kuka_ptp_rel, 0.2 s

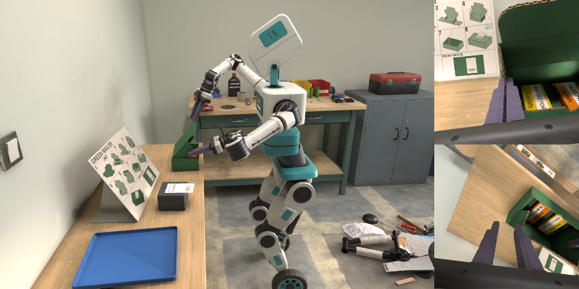R joints 135 39 -120 113 -81 64 41, 503 -145 214, 44 8 -90, -44 89 -13, 29. L joints 70 34 -104 129 -9 -98 102, 516 108 92, 95 2 -31, 3 -100 1, 2. Torso joints 334. Base. Camera 419 1564 698, -3 -93 -36, -100 4 -3

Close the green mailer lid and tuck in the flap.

R: PTP_REL {A1 -1.10, A2 -1.21, A3 3.01, A4 -6.99, A5 6.24, A6 4.13, A7 -14.34}
R: GRIP(31.5)
L: GRIP(0.0)
